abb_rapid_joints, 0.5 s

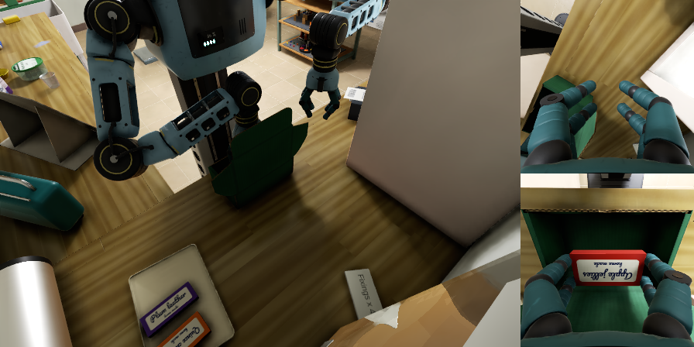R joints 36 32 -71 130 -134 106 173, 279 -64 101, 0 0 -100, -1 100 0, 94, tips 19 -54 131, 19 56 131, -19 56 132, -19 -55 132. L joints 72 57 -84 137 -103 91 115, 322 158 176, 0 0 -100, 81 58 0, 30, tips 18 23 131, 19 -23 131, -19 -23 131, -19 23 131. Torso joints 884. Base. Camera 739 -350 656, -54 36 -76, 62 78 -6
T_ROB_R: MoveAbsJ [35.7,31.9,-70.8,129.9,-134.1,106.0,172.7], vmax, fine, tool0;
T_ROB_R: g_MoveTo 94.3;
T_ROB_R: Set_thumb [18.5,-54.2,131.2];
T_ROB_R: Set_index [18.6,56.3,131.3];
T_ROB_R: Set_middle [-18.6,56.1,131.8];
T_ROB_R: Set_ring [-18.6,-54.8,131.7];
T_ROB_L: MoveAbsJ [72.3,57.0,-84.5,136.7,-103.4,90.7,114.8], vmax, fine, tool0;
T_ROB_L: g_MoveTo 29.9;
T_ROB_L: Set_thumb [18.5,23.4,131.2];
T_ROB_L: Set_index [18.6,-22.7,130.9];
T_ROB_L: Set_middle [-18.6,-22.9,131.2];
T_ROB_L: Set_ring [-18.6,22.9,130.9];
Set_torso [884.0];
Set_base [0.0,0.0,0.0];

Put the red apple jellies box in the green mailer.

T_ROB_R: MoveAbsJ [34.1,33.0,-72.8,127.4,-137.0,102.0,171.0], vmax, fine, tool0;
T_ROB_R: g_MoveTo 79.8;
T_ROB_R: Set_thumb [18.5,-47.1,132.2];
T_ROB_R: Set_index [18.6,42.9,133.1];
T_ROB_R: Set_middle [-18.6,44.9,133.5];
T_ROB_R: Set_ring [-18.6,-43.7,133.3];
T_ROB_L: g_MoveTo 30.0;
T_ROB_L: Set_thumb [18.5,23.2,131.6];
T_ROB_L: Set_index [18.6,-23.1,131.0];
T_ROB_L: Set_middle [-18.6,-22.8,131.3];
T_ROB_L: Set_ring [-18.6,23.3,131.0];
Set_base [-0.1,0.0,0.0];
